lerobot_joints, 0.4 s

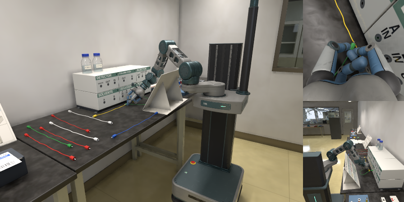R joints 49 61 50 108 -41 3 52, 228 -600 811, 53 -46 -71, -81 -53 -26, 0, tips 0 -25 160, 7 0 150, 0 -12 139, 23 0 98. Torso joints 577. Base. Camera 1312 332 1250, -80 -53 -29, -55 84 -2
{"j1.pos": 49.4, "j2.pos": 61.0, "j3.pos": 49.8, "j4.pos": 107.6, "j5.pos": -41.2, "j6.pos": 2.7, "j7.pos": 52.1, "grip.pos": 0, "thumb_x.pos": 0.0, "thumb_y.pos": -25.0, "thumb_z.pos": 160.0, "index_x.pos": 7.4, "index_y.pos": 0.0, "index_z.pos": 149.8, "middle_x.pos": 0.0, "middle_y.pos": -12.1, "middle_z.pos": 139.0, "ring_x.pos": 23.2, "ring_y.pos": 0.0, "ring_z.pos": 98.0, "t1.pos": 577.2, "forward.pos": 0.0, "left.pos": 0.0, "turn_left.pos": 0.0}

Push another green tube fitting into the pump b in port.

{"j1.pos": 48.7, "j2.pos": 65.5, "j3.pos": 38.8, "j4.pos": 114.5, "j5.pos": -41.3, "j6.pos": 5.7, "j7.pos": 54.7, "grip.pos": 0, "thumb_x.pos": 0.0, "thumb_y.pos": 2.8, "thumb_z.pos": 145.4, "index_x.pos": -7.4, "index_y.pos": 0.0, "index_z.pos": 138.4, "middle_x.pos": 0.0, "middle_y.pos": -5.4, "middle_z.pos": 144.9, "ring_x.pos": 23.3, "ring_y.pos": 0.0, "ring_z.pos": 97.8, "t1.pos": 577.2, "forward.pos": -0.1, "left.pos": 0.0, "turn_left.pos": 0.0}
